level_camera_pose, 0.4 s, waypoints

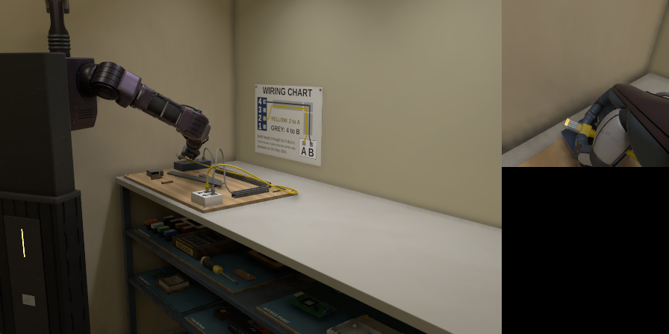R -296 380 2071, -63 75 21, 32 0 95, 4, tips 12 24 92, 16 43 90, 5 38 52, -9 37 47, -19 36 42. Base. Camera 1287, 0 20 98, 100 0 0
R426595768437575521532500595004t500500500i500500500m500500500r500500500l500500500 B500500500

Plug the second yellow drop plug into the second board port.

R423595773437575521531500595000t504518490i503486490m500500499r500500499
